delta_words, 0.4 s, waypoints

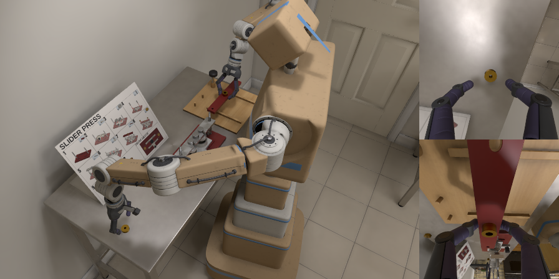R 75 1120 1239, -24 89 -38, 84 0 -54, 33, tips 0 -25 146, 0 25 146. L -311 1157 595, 0 100 0, -30 0 -95, 59, tips 0 38 146, 0 -37 147. Base. Camera 1200, 0 76 65, 100 0 0

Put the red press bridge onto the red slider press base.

R left 74 up 64 near 65 tipnear 2 cw 1 tipleft 2 close 15t500526489i500464483 L near 1 open 1t500500500i500499500 B500500500
